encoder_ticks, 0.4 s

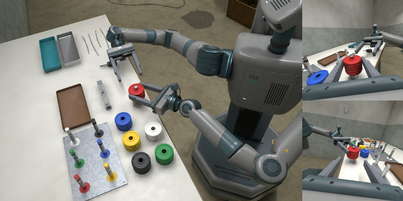R joints 117 145 -85 108 -33 89 -64, 172 -582 79, 74 62 -26, 64 -77 0, 90. L joints 73 -23 -87 99 -149 26 44, 252 -514 78, -19 -97 -12, -98 20 0, 69. Torso joints 445. Camera 895 -133 875, -58 -29 -76, -35 93 -9
3375,3701,1077,3276,1673,3062,1324,90,2879,1790,1061,3171,351,2343,2547,69,445

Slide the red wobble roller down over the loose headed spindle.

3374,3701,1078,3276,1673,3061,1325,90,2821,1797,1046,3161,343,2332,2499,59,444
